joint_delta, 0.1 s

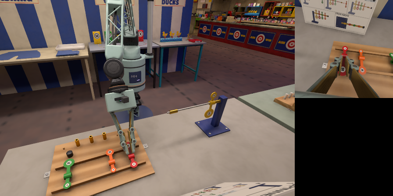R joints 20 52 93 83 11 -99, 1017 -296 37, 57 0 -82, -1 -100 0, 11. Torso joints 143. Camera 1449 -385 547, -80 31 -52, 36 93 1

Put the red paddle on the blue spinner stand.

R500491502468501533489
